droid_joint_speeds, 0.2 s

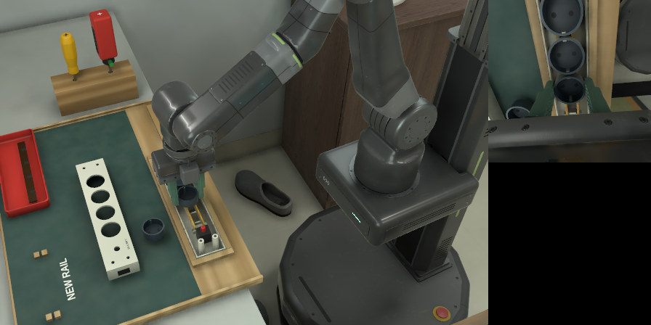R joints -4 33 87 0 60 98, 541 -36 45, 0 0 -100, -100 8 0, 41. Torso joints 302. Camera 789 701 910, -32 -63 -71, -89 45 0

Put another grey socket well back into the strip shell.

[0.00, 0.01, 0.00, 0.00, -0.01, 0.01, 0.51, 0.000]
